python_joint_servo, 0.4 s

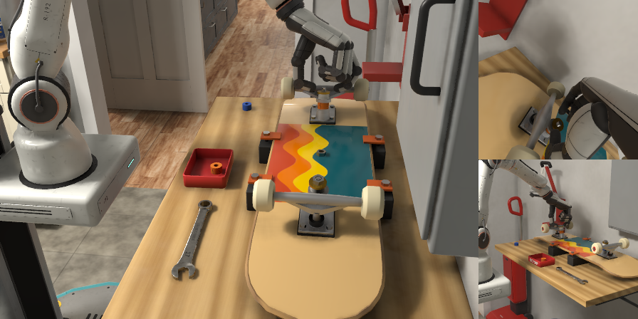R joints -26 13 103 -52 48 35, 646 190 119, 0 -21 -98, 100 0 0, 21, tips 24 37 155, 24 97 156, 9 62 105, -14 57 93, -30 55 85. Torso joints 492. Base. Camera 647 -903 573, -16 85 -50, 99 16 -4
arm.servo_j([-0.457, 0.221, 1.790, -0.903, 0.836, 0.604])
arm.gripper.move(0.021)
arm.move_thumb(0.024, 0.037, 0.155)
arm.move_index(0.024, 0.097, 0.156)
arm.move_middle(0.009, 0.062, 0.105)
arm.move_ring(-0.014, 0.057, 0.093)
arm.move_little(-0.030, 0.055, 0.085)
torso.move(0.492)
base.move(0.000, 0.000, 0.000)

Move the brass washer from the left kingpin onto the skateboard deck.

arm.servo_j([-0.452, 0.218, 1.793, -0.900, 0.832, 0.600])
arm.move_little(-0.030, 0.055, 0.084)
